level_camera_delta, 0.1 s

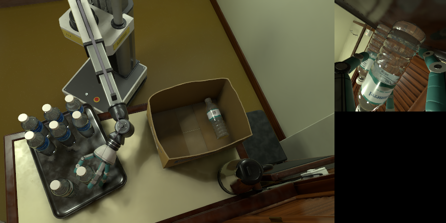R -222 997 133, -54 19 -82, 84 0 -55, 126, tips 0 -61 147, 66 39 147, -66 38 147. Camera 1090, 9 91 40, 100 -9 0

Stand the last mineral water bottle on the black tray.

R499496500500500500500t500500500i499499500m501499500
